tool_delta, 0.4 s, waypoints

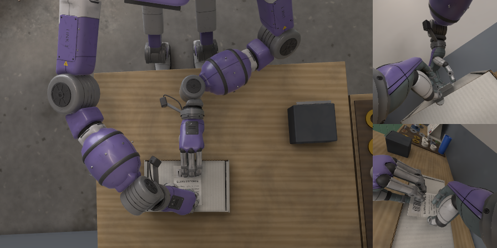R -24 1156 -64, -8 99 14, 92 13 -38, 35, tips 15 21 124, 21 73 126, 4 70 125, -13 73 122. L -3 1144 -7, 1 53 -85, -1 85 53, 24, tips 15 -25 125, 21 -63 125, 4 -63 125, -13 -64 121. Base. Camera 2057, -1 99 10, 100 1 0

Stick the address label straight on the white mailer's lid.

R498498505501500501503t500500500i500500499m500507503r500500500 L500512474500500500493t498493499i500500500m501501500r500500500 B499500500
